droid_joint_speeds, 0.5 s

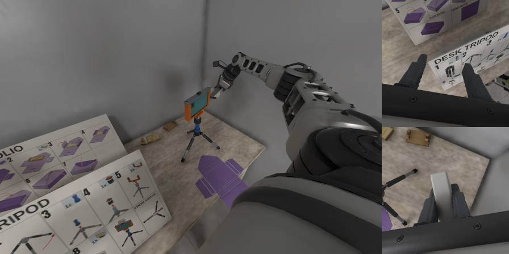R joints 84 68 -83 45 110 -67 -65, 541 -585 1021, 50 17 -85, 56 -81 16, 21. L joints 26 64 2 124 -95 96 0, 402 298 1094, 40 -32 -86, -62 -78 0, 60. Torso joints 457. Base. Head -40 40. Camera 105 -55 1339, 59 -49 -64, -64 -77 0

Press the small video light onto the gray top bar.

[0.41, -0.33, 0.13, -0.47, -0.10, -0.83, -0.57, 0.99, 0.00, 0.00, 0.00, 0.00, 0.00, 0.00, 0.00, 0.46, 0.000, 0.000, 0.000, 0.000, 0.00, 0.00]
